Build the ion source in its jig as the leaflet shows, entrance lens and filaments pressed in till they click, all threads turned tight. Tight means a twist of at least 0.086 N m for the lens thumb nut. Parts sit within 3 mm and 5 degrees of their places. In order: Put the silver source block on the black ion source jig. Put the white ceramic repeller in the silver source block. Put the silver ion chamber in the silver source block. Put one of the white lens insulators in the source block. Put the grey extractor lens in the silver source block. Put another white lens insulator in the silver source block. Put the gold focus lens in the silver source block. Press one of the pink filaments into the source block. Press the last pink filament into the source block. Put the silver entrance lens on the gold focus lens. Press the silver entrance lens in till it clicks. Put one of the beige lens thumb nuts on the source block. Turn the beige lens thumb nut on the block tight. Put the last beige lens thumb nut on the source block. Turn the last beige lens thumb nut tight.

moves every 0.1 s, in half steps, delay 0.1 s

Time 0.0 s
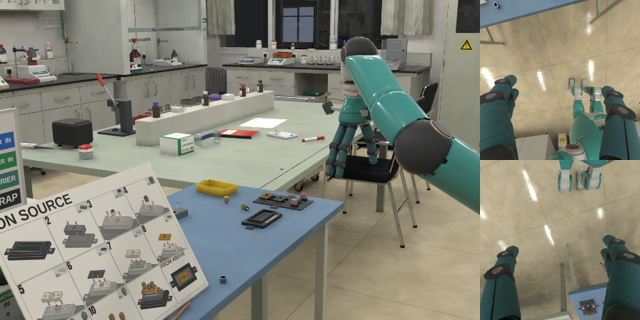C514 R667584598500600501429501429126t500425646i512574647m488574647e723552637 L558577543500600500571500570126t500575645i512426647m488426647e573554478

hold
R500494500e493504505 L500494500
R500482498e479508512 L500482498e504482499
R502468498e470504516 L502466498e507468497
R502454498e466494513 L502452498e506458501
R500448500e470484508 L500446500e507454504
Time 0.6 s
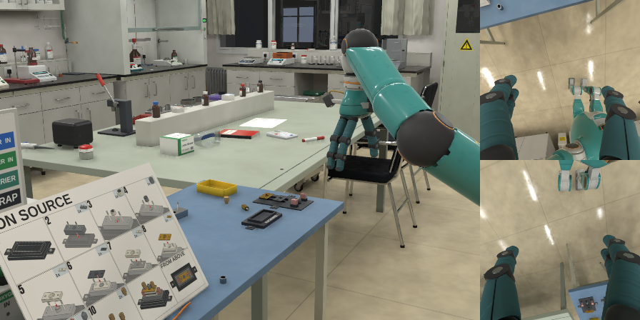C514 R667577598500600501429501429126t500425646i512574647m488574647e718553640 L559570542500600500571500570126t500575645i512426647m488426647e574547478

R500450500e481474502 L500450500502500502500e508454502
R500458500500500500500e494468499 L500458500e506458499
R500458500e501462496 L500458500e506460501
R500462500e503460495 L500460500e504460501
R500462500e505458495 L500460500e504458501
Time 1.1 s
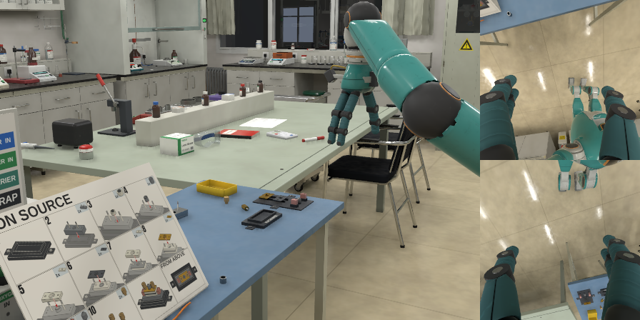C514 R667565598500600501429501429126t500425646i512574647m488574647e716544639 L558557542499600501571500570126t500575645i512426647m488426647e575536479

R498458500e505456495 L500460500e504456501
R498464502e507458495 L500468502e504458501
R498480502e506470499 L498482502498500498500e502470500
R500496502 L498496502
L498504502
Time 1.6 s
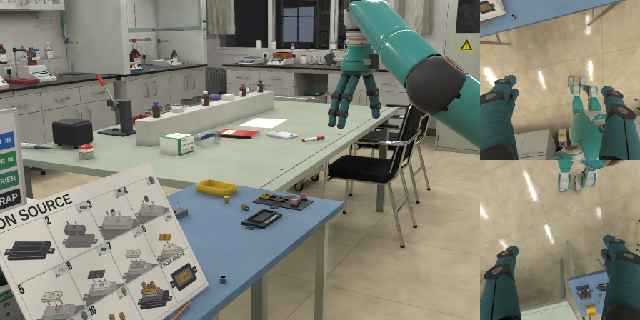C514 R667558598500600501429501429126t500425646i512574647m488574647e718535639 L558551543500600500571500570126t500575645i512426647m488426647e576527479

hold
R500496500500500500500
hold
L500498500
hold
hold
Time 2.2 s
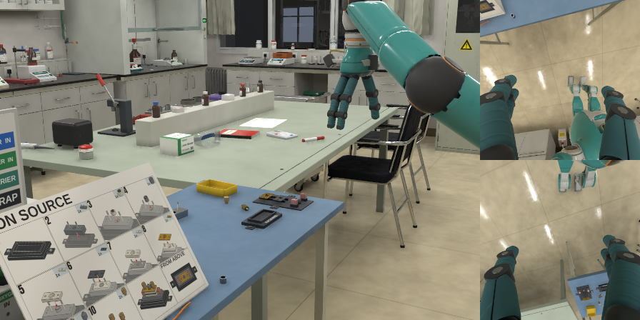C514 R667558598500600501429501429126t500425646i512574647m488574647e717536639 L558551543500600500571500570126t500575645i512426647m488426647e576528479

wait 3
L501512504500510500500t500493500i500507500m500507500
L502526511500520500500t500488500i500512500m500512500
L501540516500532500500t500488500i500512500m500512500
L500550520500542500500t500490500i500511500m500511500
L501562523500550500500t500493500i500511500m500511500
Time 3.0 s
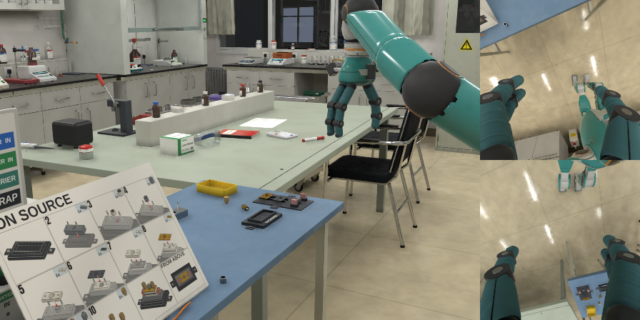C514 R667558598500600501429501429126t500425646i512574647m488574647e717536639 L558559546500600500585500553106t500562646i512439647m488439647e574531479

L500568527500554500500t500495500i500511500m500511500
L500572529500558500500t500495500i500511500m500511500
L502572529502558500500t500494500i500511500m500511500e488520508
L502572527502558500500t500493500i500511500m500511500e490518508
L502572527500560500500t500492500i500511500m500511500
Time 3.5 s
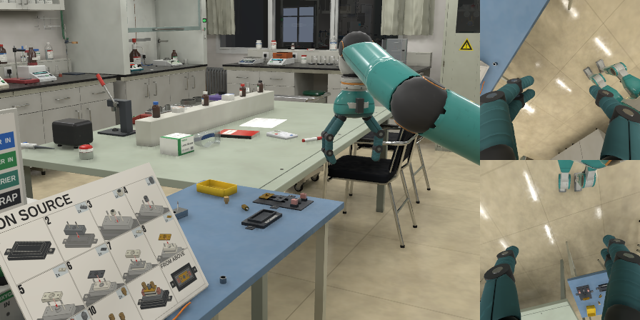C514 R667558598500600501429501429126t500425646i512574647m488574647e717536639 L559578553500600500600500503081t500553646i512455647m488455647e571537481

L502574529500560500500t500491500i500511500m500511500
L500570529500556498500t500491500i500505500m500505500
L501562523500550498500t500491500i500505500m500505500
L502552519502542500500t500491500
R500500498 L501538515502530500500t500500499i500502500m500502500
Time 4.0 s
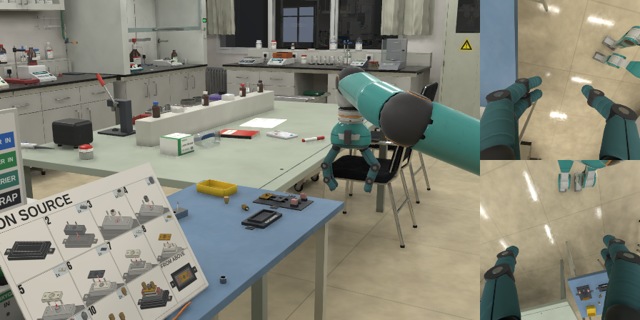C514 R667558598500600501429501429126t500425646i512574647m488574647e717536639 L559596560500600500590500455058t500540646i512465647m488465647e567544486

L502526511500520500500t500494499i500508499m500508499
L501512506500512500500t500496500i500501500m500501500
Lt500495500
Lt500497500
hold
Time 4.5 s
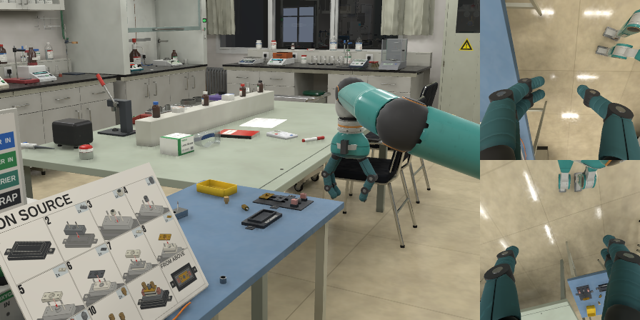C514 R667558598500600501429501429126t500425646i512574647m488574647e717536639 L559599562500600500584500446050t500535645i512467647m488467647e567545487

hold
L500500500 B504501500
B511503499
B520506498
B528509497
B535511496
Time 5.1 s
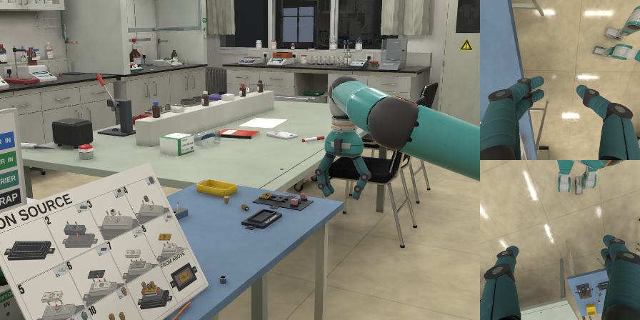C514 R661558602500600501429501430126t500425646i512574647m488574647e711536642 L553599566500600500584500446050t500534645i512467647m488467647e560545492

B541513495
B547515495
B553516495
B559518494
B563519493
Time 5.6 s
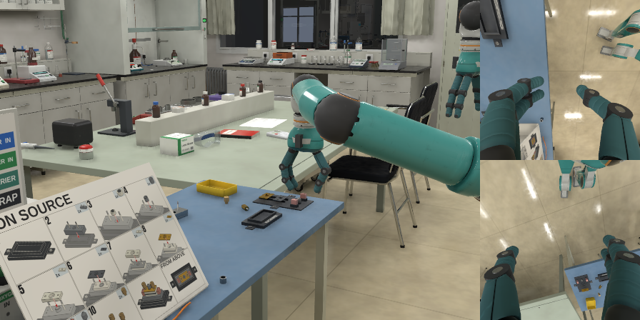C514 R638558615500600501428501431126t500425646i512574647m488574647e689536655 L529599581500600500583500445050t500534645i512467647m488467647e535545507

B565520493
B566521493
B568521493
B568521493
B568521493
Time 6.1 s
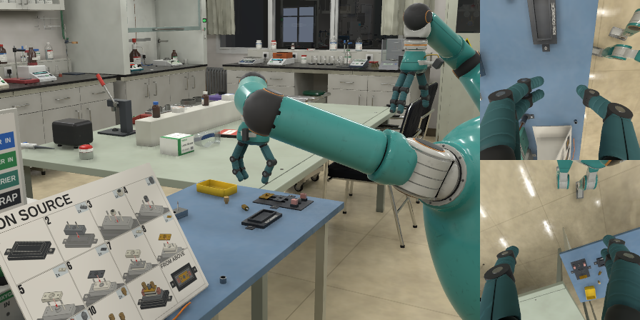C514 R607558635500600501426501433126t500425646i512574647m488574647e660536673 L498599604500600500582500442050t500534645i512467647m488467647e502545529

B566520493
B563519494
B558518494
B555517494
B550515495
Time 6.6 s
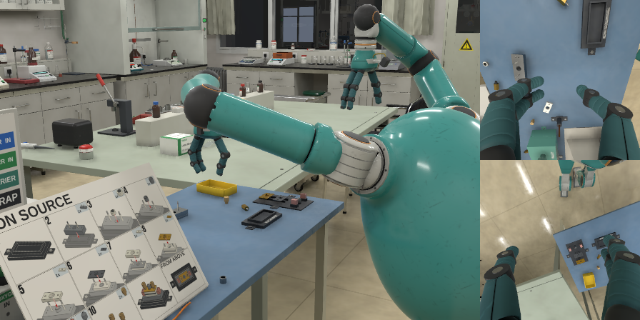C514 R580558653500600501424501435126t500425646i512574647m488574647e633536690 L470599625500600500580500440050t500534645i512467647m488467647e472545550

B543513496
B537511496
B530509497
B522507498
B514505498
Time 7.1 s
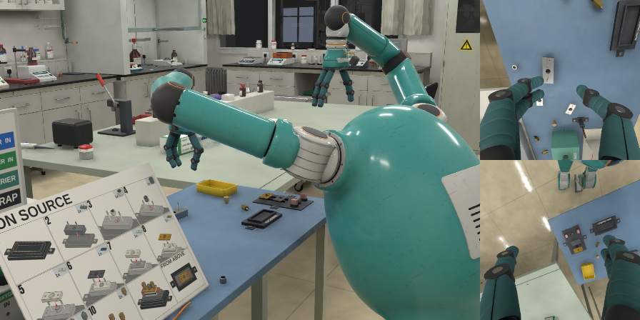C514 R564558664500600501423501436126t500425646i512574647m488574647e618536700 L454599637500600500580500439050t500534645i512467647m488467647e455545562

hold
hold
hold
hold
hold
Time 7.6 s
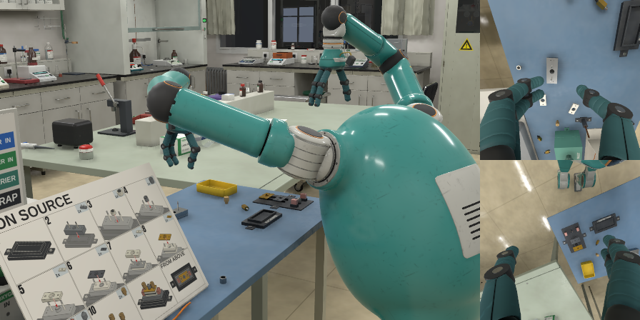C514 R564558665500600501423501436126t500425646i512574647m488574647e618536701 L453599638500600500579500439050t500534645i512467647m488467647e454545563

L492514500
L488528499
L480546500
L475558501
L475562501
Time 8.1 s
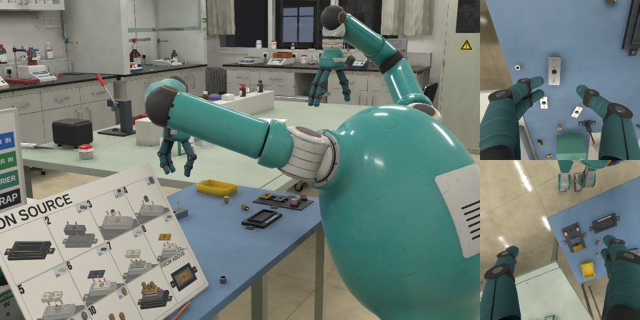C514 R564558665500600501423501436126t500425646i512574647m488574647e618536701 L449608638500600500579500439050t500534645i512467647m488467647e453549563

L479558502
L487546501
L496532499
L500516500
hold
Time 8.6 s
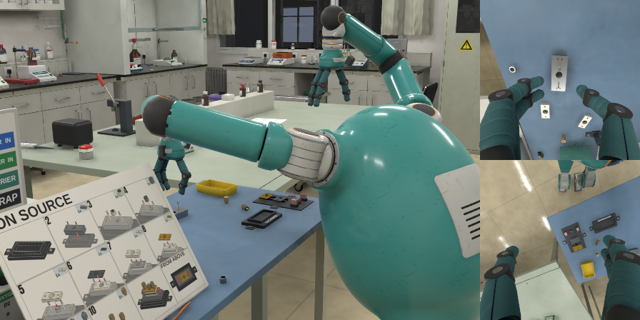C514 R564558665500600501423501436126t500425646i512574647m488574647e618536701 L446619638500600500579500439050t500534645i512467647m488467647e451554564

L500500500
hold
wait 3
L498514502
L498530502
L498542500e499508506
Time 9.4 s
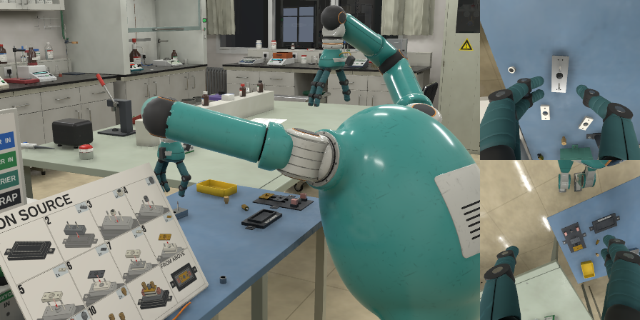C514 R564558665500600501423501436126t500425646i512574647m488574647e618536701 L446622639500600500579500439050t500534645i512467647m488467647e451555564

L500546500
L500544502500502502500
L498544500
L498536500
L500528500
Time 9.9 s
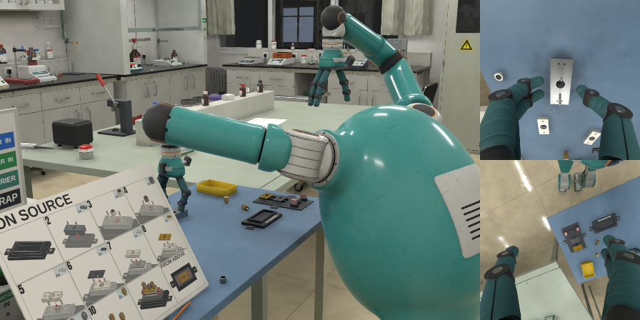C514 R564558665500600501423501436126t500425646i512574647m488574647e617536701 L445632639500600500579500439050t500534645i512467647m488467647e451558566

L502520500
L500516500
hold
hold
L500500500
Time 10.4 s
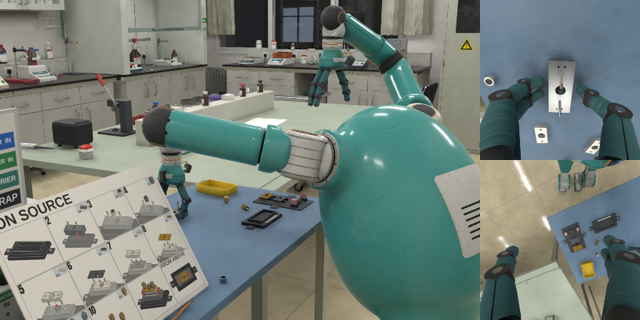C514 R564558665500600501423501436126t500425646i512574647m488574647e617536701 L446636639500600500579500439050t500534645i512467647m488467647e450560566

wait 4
Lt500495500i500505500m500505500
hold
L502500500t500495500i500506500m500506500
Lt500495500i500506500m500506500
Lt500495500i500506500m500506500
Lt500495500i500506500m500506500
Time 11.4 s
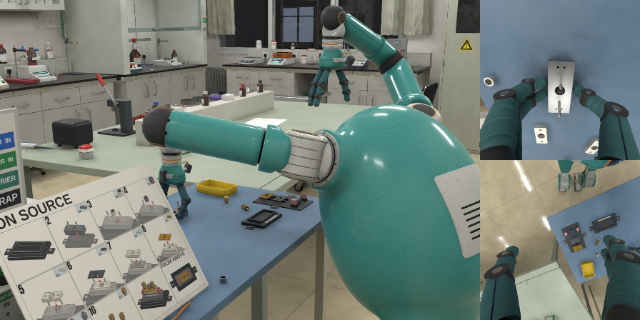C514 R564558665500600501423501436126t500425646i512574647m488574647e617536701 L446636639500600500579500439035t500527645i512475647m488475647e450560566

Lt500495500i500502500m500502500
Lt500497499i500503499m500503499
Lt500490497i500508497m500508497
L500500500t500484494i500514495m500514495
Lt500483494i500515495m500515495
Lt500483494
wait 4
L502498500
hold
hold
hold
L500480500
L500460500500498500500
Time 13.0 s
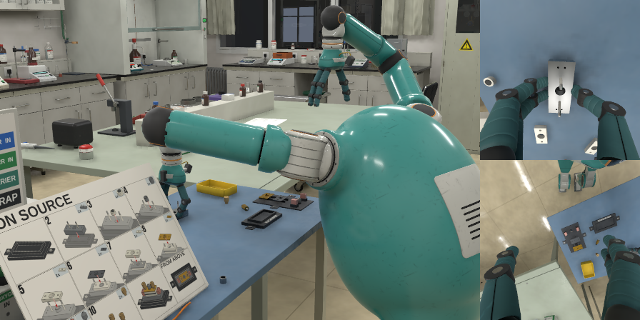C514 R564558665500600501423501436126t500425646i512574647m488574647e617536701 L446636639500600500579500439031t500525645i512477646m488477646e450560566

L502436500
L513424499500496500500
L542426497500496500500
L573446491500496500500e508466491
L592470489500496500500e507472495
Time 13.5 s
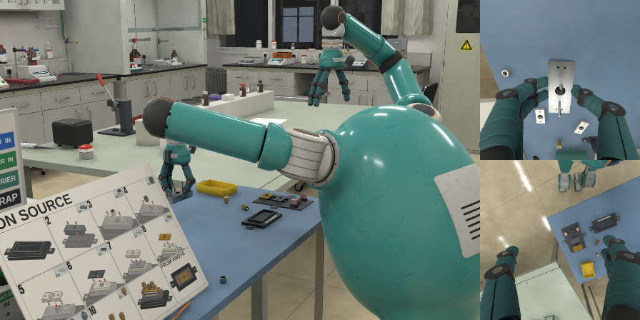C514 R563558665500600501423501436126t500425646i512574647m488574647e617536701 L454619638499600500581501441031t500525645i512477646m488477646e452552564

L601486489500494498500e506480501
L605496490
L603498489498496500500
L603498489498496500500
L603496489500494498500
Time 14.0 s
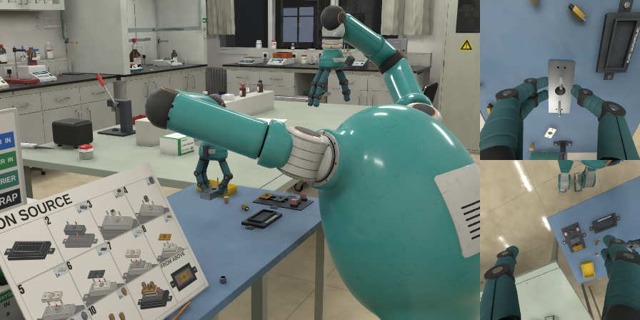C514 R564558665500600501423501436126t500425646i512574647m488574647e618536701 L479618635499600500583501444031t500525645i512477646m488477646e453549565

L605496490500494498500e513484536
L603500489e518482547
L594510490500496500500e518486549
L584518490
L557528492498496498500
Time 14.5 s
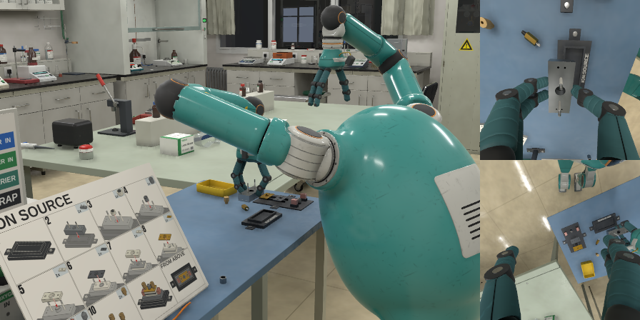C514 R564558665500600501423501436126t500425646i512574647m488574647e618536701 L507620632499600500585501448031t500525645i512477646m488477646e458545579

L531534497
L513532499
L504524499
L500510500
L500502500
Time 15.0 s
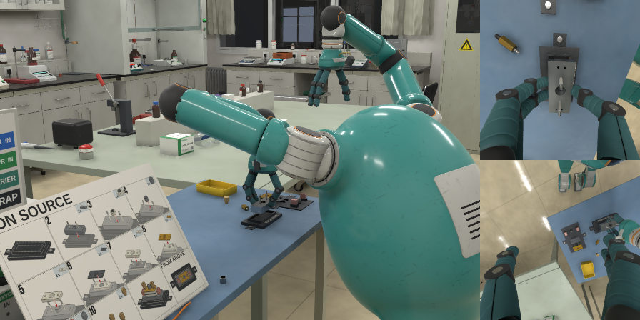C514 R564558665500600501423501436126t500425646i512574647m488574647e617536701 L512628632500600499586500449031t500525645i512477646m488477646e458549584

hold
hold
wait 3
L498506502
L495514505
L495514503
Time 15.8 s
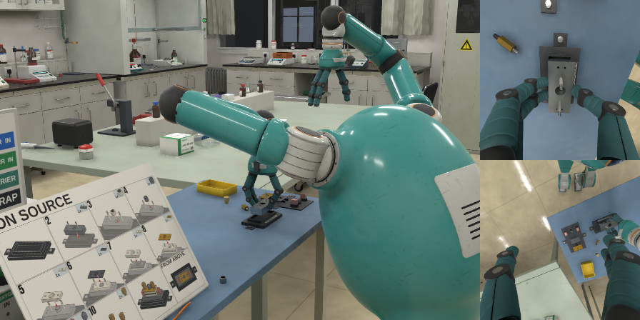C514 R564558665500600501423501436126t500425646i512574647m488574647e618536701 L511630632500600499586499449031t500525645i512477646m488477646e458550584

L498508502
hold
hold
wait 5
L502500500
L502502500500500502500
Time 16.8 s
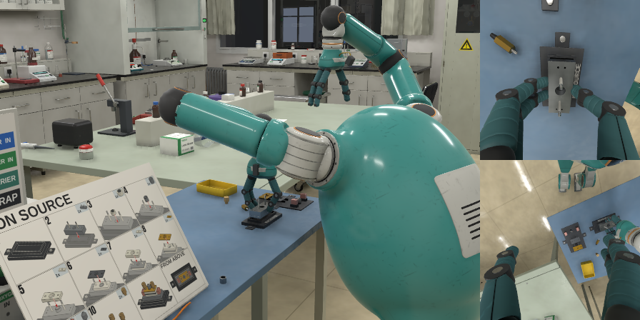C514 R564558665500600501423501436126t500425646i512574647m488574647e618536701 L511631632500600499586500449031t500525645i512477646m488477646e458551584

L500504500
L500502500
L500502500
hold
L500502500
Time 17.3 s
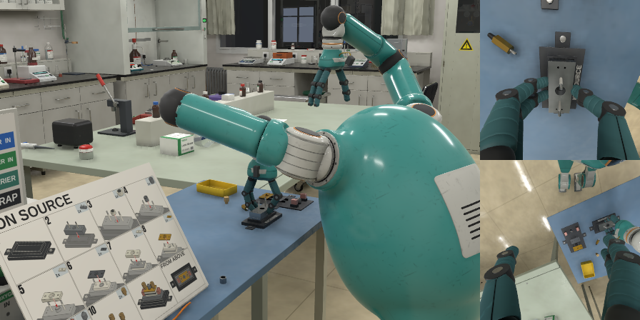C514 R564558665500600501423501436126t500425646i512574647m488574647e618536701 L511633632499600499586500449031t500525645i512477646m488477646e458552585

L500506500e502500502
L500506498e500498500
L500502500e503496503
L500500500
hold
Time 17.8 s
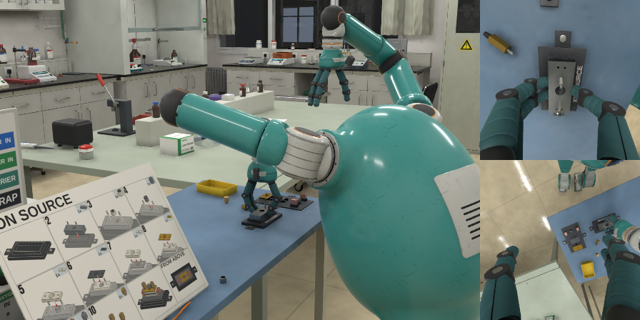C514 R564558665500600501423501436126t500425646i512574647m488574647e618536701 L511634632499600499586500449031t500525645i512477646m488477646e458552586

L500500500
hold
L502498500
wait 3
L500498500
hold
L500500498t500491497i500507498m500507498
Lt500499500i500500501m500501500
Lt500502500i500498500m500498500
Lt500502500i500497500m500497500
Lt500503500i500496500m500496500
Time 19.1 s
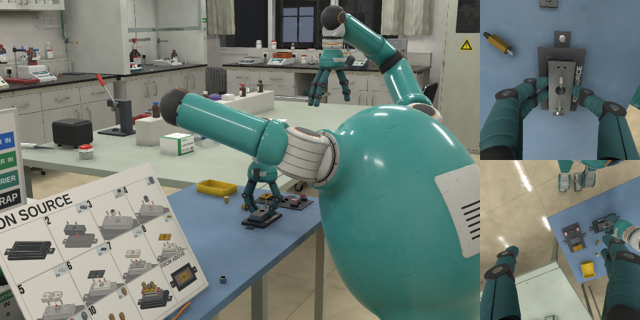C514 R564558665500600501423501436126t500425646i512574647m488574647e618536701 L511634632499600499586500449035t500527645i512475647m488475647e458552586

L500500500t500505500i500494500m500494500
hold
hold
hold
hold
hold
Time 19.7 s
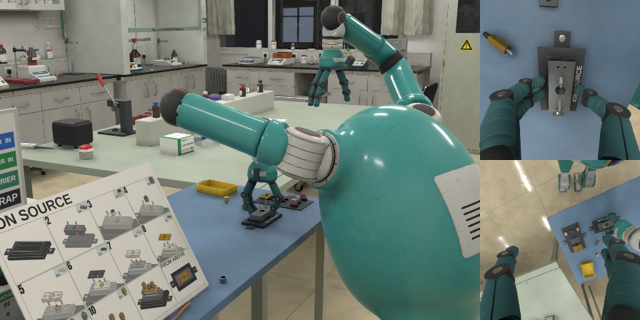C514 R564558665500600501423501436126t500425646i512574647m488574647e618536701 L511634632499600499586500449046t500532645i512469647m488469647e458552586

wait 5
L500494500
L500482500
L500470500
L500462500
L500462500
L500470500
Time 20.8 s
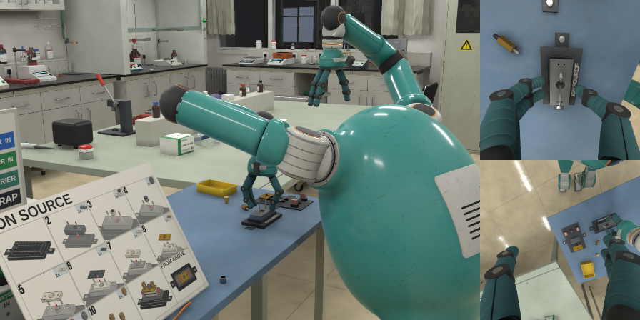C514 R564558665500600501423501436126t500425646i512574647m488574647e618536701 L511627632499600499586500449046t500532645i512469647m488469647e458548584

L500482500
hold
hold
hold
L500500500
hold
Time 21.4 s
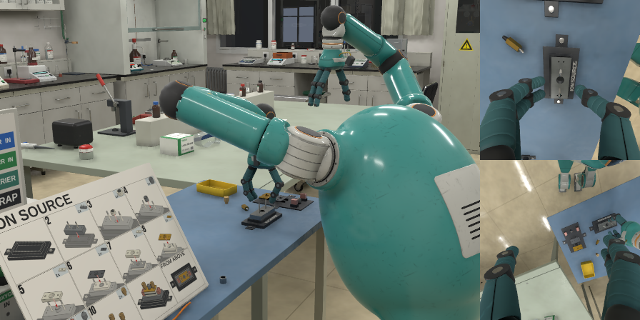C514 R564558665500600501423501436126t500425646i512574647m488574647e618536701 L511624632499600499586500449046t500532645i512469647m488469647e459547583

hold
L498502502
hold
L500500500
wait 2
Lt500507502i500494502m500494502
Lt500517504i500481503m500481503
Lt500534503i500466502m500466502
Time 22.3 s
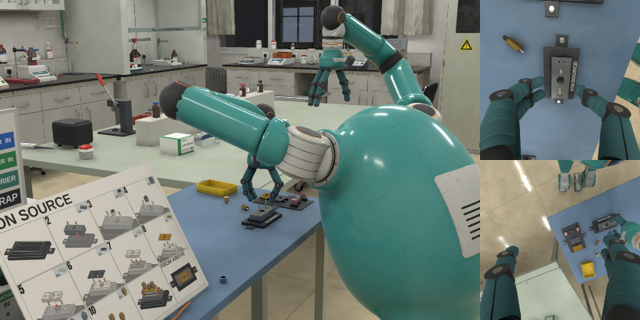C514 R564558665500600501423501436126t500425646i512574647m488574647e618536701 L511624632499600499586500449051t500535646i512466648m488466648e458547583

Lt500536499i500465499m500465499
Lt500527496i500477497m500477497
Lt500514496i500486497m500486497
hold
Li500496499m500496499
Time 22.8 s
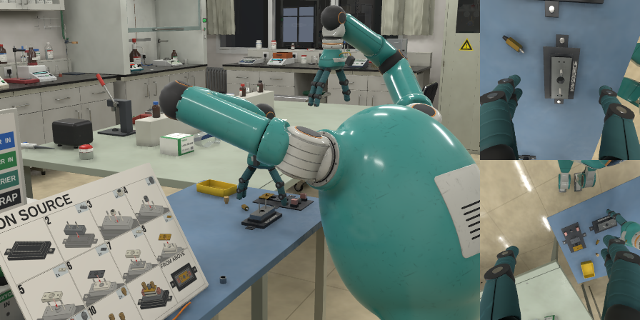C514 R564558665500600501423501436126t500425646i512574647m488574647e618536701 L511624632499600499586500449126t500574646i512428647m488428647e458547583

R498498498500498500500 L498500502t500496500i500504500m500504500
R494490490502490500500 L483502504500496500500t500488500i500512500m500512500
R486480479503478503500e480482489 L463502508500490500500
R475470466503464505500e469470481 L441502516500484500500t500490499i500510499m500510499
R469460454503452505500e458464475 L426502521500480500500t500493499i500510499m500510499
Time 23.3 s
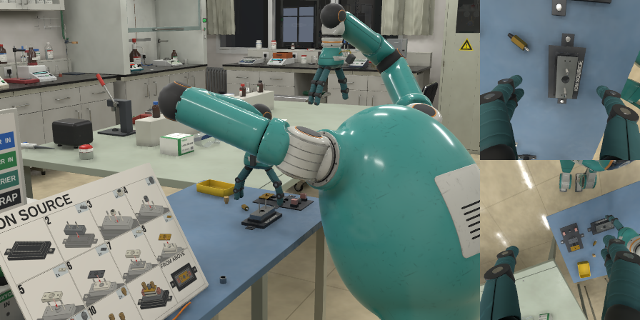C514 R562555662499600503431501428126t500425646i512574647m488574647e613532699 L506624634500600499588500453110t500564646i512437647m488437647e457548580

R464452447505444507500e451460471 L411502526500478500500t500494500i500511500m500511500e491506467
R461448444504440509500e450462467 L402504526500476500500t500494500i500512500m500511500e490506471
R459446442504436509500e449462462 L398502529502474500500t500494500i500512499m500512499
R459446442504436509500e451466461 L398504527502474502500t500493500i500512495m500511495
R459444442502438511500e453470461 L398502529502474502500t500492499i500512489m500512490
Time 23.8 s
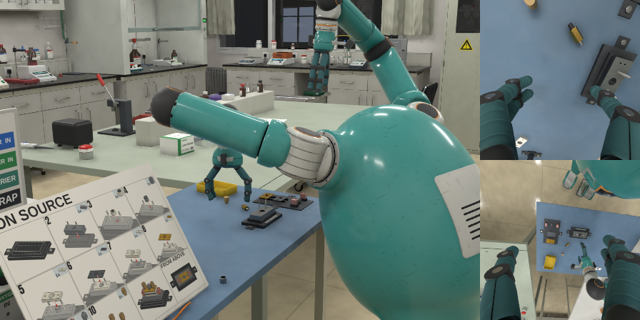C514 R551542647491600504478502402126t500425646i512574647m488574647e600522689 L481625641500600499597499474084t500555646i512454646m488453646e454551573

R461446444500438510500e455474462 L400504527500474500500t500492500i500513485m500513485
R460446446500438510500e457476460 L400504527500474500500t500491496i500511488m500512488
R459446444498436510500e458476456 L400504527502474502500t500491493i500511494m500511493
R459446442496436509500e459478452 L400504529502474502500t500490489i500510498m500510498
R459448444496438509500e462478451 L400502529502474502500t500487487i500505500m500506500
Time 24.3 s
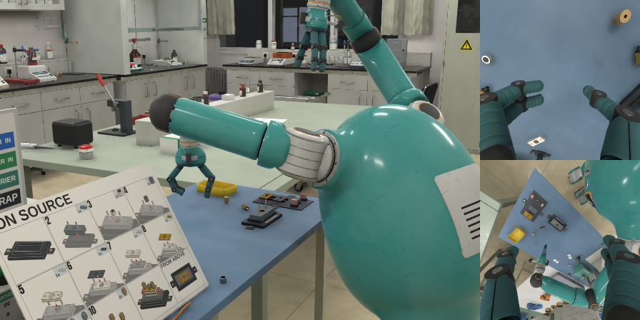C514 R540527632483598495536501407126t500425646i512574647m488574647e588515677 L454626648501600500600499498052t500541641i512472631m488472631e454555576

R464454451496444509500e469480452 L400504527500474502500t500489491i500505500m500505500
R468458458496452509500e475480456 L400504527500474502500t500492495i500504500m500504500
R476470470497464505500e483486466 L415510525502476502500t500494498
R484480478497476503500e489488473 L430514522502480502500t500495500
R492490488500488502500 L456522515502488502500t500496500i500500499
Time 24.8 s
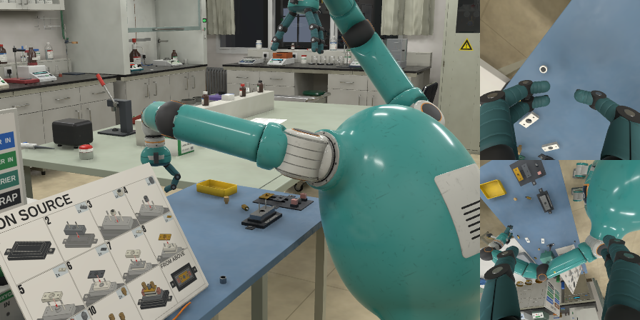C514 R532516621482597484572502431126t500425646i512574647m488574647e582511666 L429627655501600500598499521030t500527629i512480631m488479631e457562588

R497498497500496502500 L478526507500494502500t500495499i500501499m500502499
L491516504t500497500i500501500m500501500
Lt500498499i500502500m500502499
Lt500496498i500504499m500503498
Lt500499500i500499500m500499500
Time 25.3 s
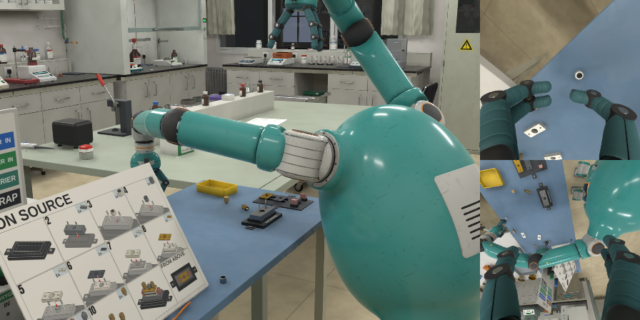C514 R531516620482597483575502433126t500425646i512574647m488574647e581511666 L424632657500600500597500525024t500522629i512481630m488481630e458565591

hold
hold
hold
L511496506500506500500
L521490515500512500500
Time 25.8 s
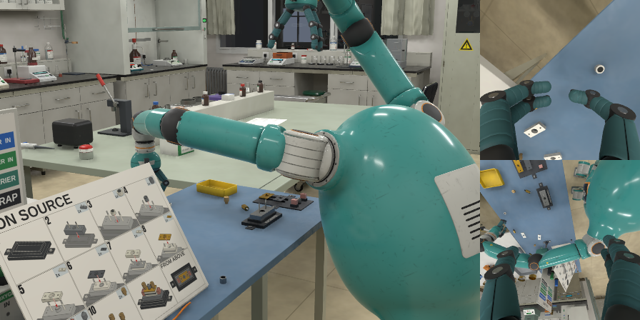C514 R531516620482597483575502433126t500425646i512574647m488574647e581511666 L424632657500600500597500525024t500521629i512480630m488480630e458564591

L533486526500520498500
L541486529500526498500
L542492532500526500500
L537498528500522500500
L524510520500516500500
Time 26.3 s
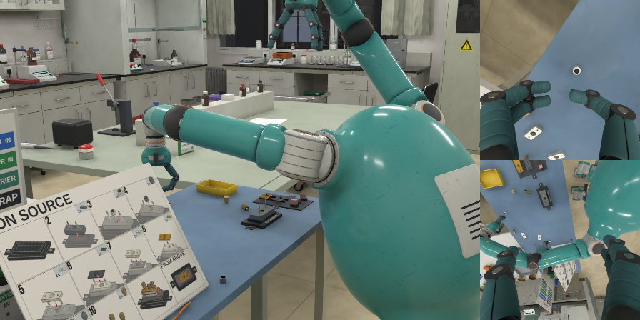C514 R531516620482597483575502433126t500425646i512574647m488574647e581511666 L433629663500600500600500507024t500521629i512480630m488480630e459563594

L511518506500508500500
L502514500
L500504500
hold
hold
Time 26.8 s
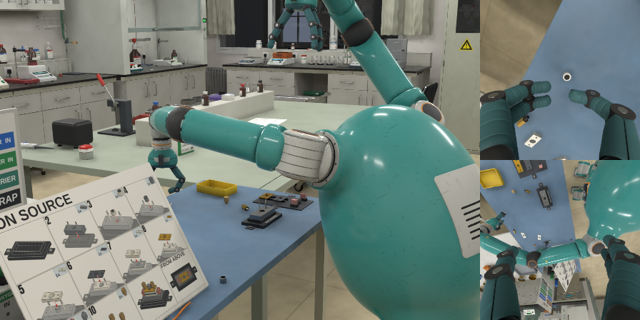C514 R531516620482597483575502433126t500425646i512574647m488574647e581511666 L436631666500600500600500499024t500521629i512480630m488480630e460564596

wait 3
L510488508
L519480514
L519494514
L510514508
L503518503498500500500
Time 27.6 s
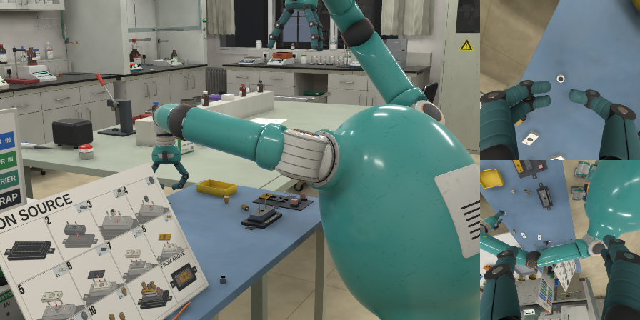C514 R531516620482597483575502433126t500425646i512574647m488574647e581511666 L439630668500600500600500499024t500521629i512480630m488480630e461564597

hold
hold
hold
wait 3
L500518500502500500500
L502534500
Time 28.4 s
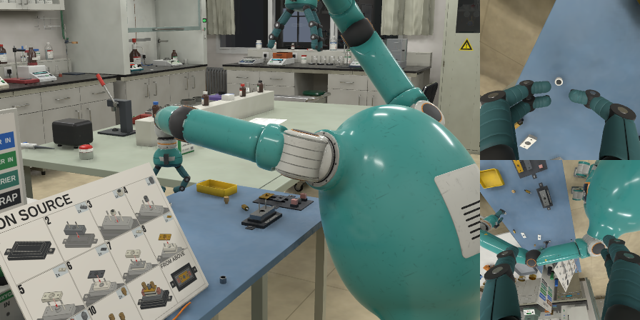C514 R531516620482597483575502433126t500425646i512574647m488574647e581511666 L439631668500600499600500499024t500521629i512480630m488480630e461565598

L500540498
L500536500
L500528500
L500518500
L500510500
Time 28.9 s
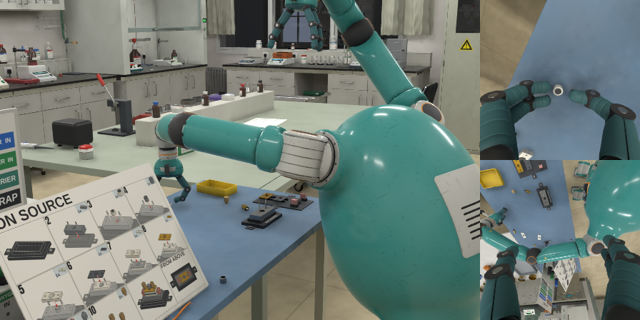C514 R531516620482597483575502433126t500425646i512574647m488574647e581511666 L440640668500600500600500499024t500521629i512480630m488480630e461569598

hold
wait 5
Lt500495500i500504500m500505500
hold
Li500504500
Lt500497500i500504500m500505500
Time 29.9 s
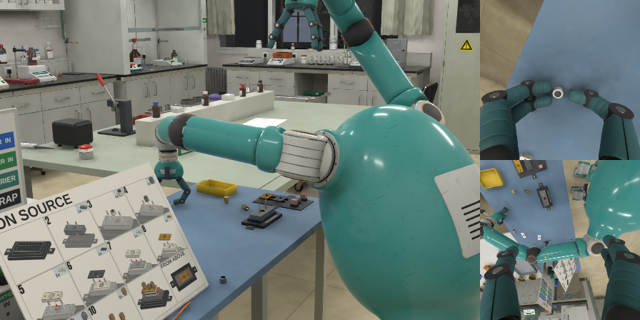C514 R531516620482597483575502433126t500425646i512574647m488574647e581511666 L440641668500600500600500499017t500517629i512483630m488484630e461569598

Lt500498500i500504500m500505500
Lt500497500i500504500
Lt500497500i500504500m500505500
Lt500496500i500504500m500505500
Lt500496500i500504500m500505500
